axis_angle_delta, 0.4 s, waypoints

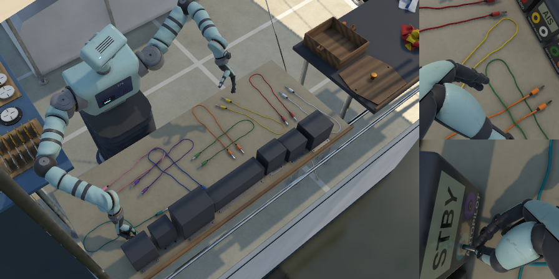R 712 -274 47, 69 52 -51, -9 -64 -76, 0, tips 14 35 102, 20 43 103, 6 37 53. L 438 421 219, 56 -66 -50, -17 -68 71, 81, tips 13 10 103, 18 -89 104, 3 -90 105. Base. Camera 1364 -317 1628, -45 30 -84, 60 80 -3

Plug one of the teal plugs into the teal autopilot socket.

right position: 0.1 0.2 -0.1; rotation: -0.48 -0.86 0.19 0.1; thumb: 0.0 0.0 0.0; index: -0.5 0.1 0.1; middle: 0.0 -0.1 0.4
left position: 0.0 0.1 0.0
base: 0.0 0.0 0.0
